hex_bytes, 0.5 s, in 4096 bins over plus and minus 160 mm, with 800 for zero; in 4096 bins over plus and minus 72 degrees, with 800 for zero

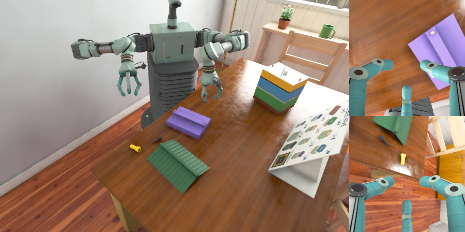R -203 606 824, 11 65 -76, -78 -41 -47, 50, tips 0 -33 146, 28 17 146, -28 17 146. L 199 653 864, 13 99 -9, -59 1 -81, 55, tips 0 35 146, 31 -17 147, -31 -18 146. Base. Camera 807, 2 68 74, 100 -3 0

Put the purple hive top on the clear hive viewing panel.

7FD803801800800800A5C800800800800800800800800800570B4AA2381681479A9CA800800800800800800800800800800800800
